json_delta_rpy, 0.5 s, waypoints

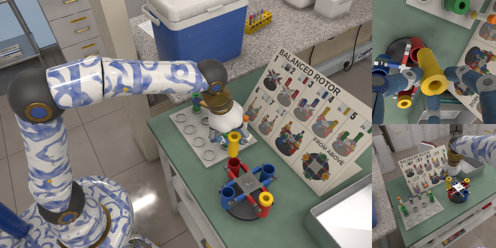R 458 -266 1106, 24 -15 -96, 79 -54 28, 32, tips 0 -24 147, 20 12 147, -21 12 146. Camera 8 -484 1741, 50 43 -76, 59 -81 -7

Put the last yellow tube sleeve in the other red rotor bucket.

{"arm": {"position": {"x": -8.9, "y": -11.5, "z": -6.0}, "rotation": {"roll": -0.2, "pitch": 0.4, "yaw": -0.3}, "grip": 0.12, "thumb": {"thumb_x": 0.0, "thumb_y": 7.8, "thumb_z": -3.0}, "index": {"index_x": -8.0, "index_y": -6.0, "index_z": -4.0}, "middle": {"middle_x": 7.5, "middle_y": -4.0, "middle_z": -3.0}}}
